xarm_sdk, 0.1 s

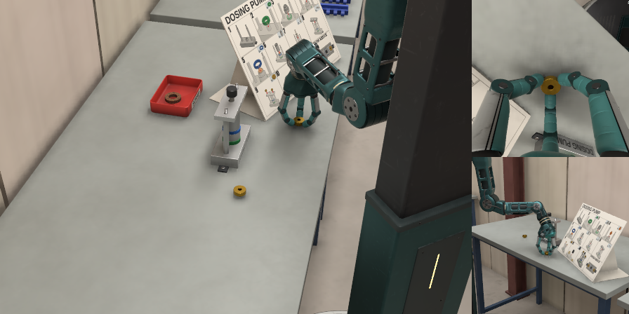R 427 -35 18, 0 0 -100, -82 58 0, 25, tips 0 -20 153, 18 11 153, -18 10 153. Base. Camera -857 786 1075, 71 -35 -62, -44 -90 1
arm.set_servo_cartesian([427.1, -35.0, 18.1, -180.0, -0.1, -125.3])
arm.set_gripper_position(143)
arm.move_thumb(0.0, -20.2, 152.7)
arm.move_index(18.3, 10.6, 152.8)
arm.move_middle(-18.1, 10.4, 152.5)
base.move(0.0, 0.0, 0.0)

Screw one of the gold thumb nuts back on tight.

arm.set_servo_cartesian([427.4, -35.1, 17.9, -180.0, -0.1, -125.3])
arm.set_gripper_position(51)
arm.move_thumb(0.0, -0.2, 142.7)
arm.move_index(-5.7, -3.4, 137.8)
arm.move_middle(5.9, -3.6, 137.5)
base.move(0.2, 0.0, 0.0)
